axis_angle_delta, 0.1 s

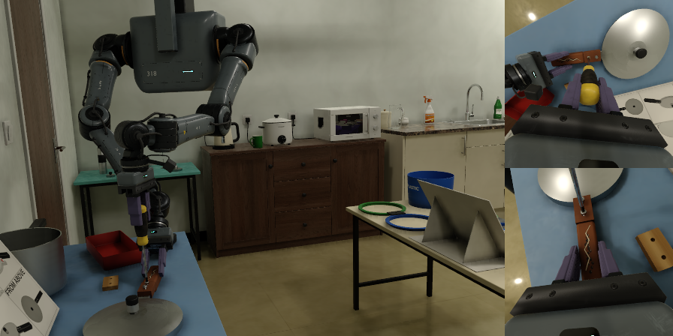R 525 75 34, 69 17 -71, 23 -97 0, 34. L 603 91 208, -1 1 -100, 100 -9 -1, 29. Base. Camera 1608 592 513, -96 -20 -17, -20 98 -4

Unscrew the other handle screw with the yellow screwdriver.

right position: 0.0 0.0 0.0; rotation: 0.05 0.42 0.90 0.2; gripper: 0.0
left position: 0.1 0.0 -0.2; rotation: -0.01 -0.02 1.00 30.0; gripper: 0.0
base: 0.0 0.0 0.0
